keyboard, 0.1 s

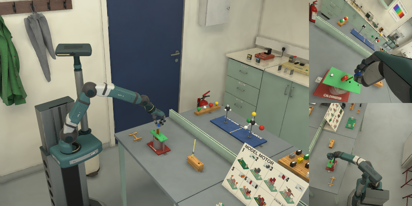R 41 1078 1777, 0 100 0, 96 0 27, 5, tips 15 35 124, 24 54 125, 6 56 125. Base. Camera 1281, 0 46 89, 100 -1 0

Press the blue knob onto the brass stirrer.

> f4 x5
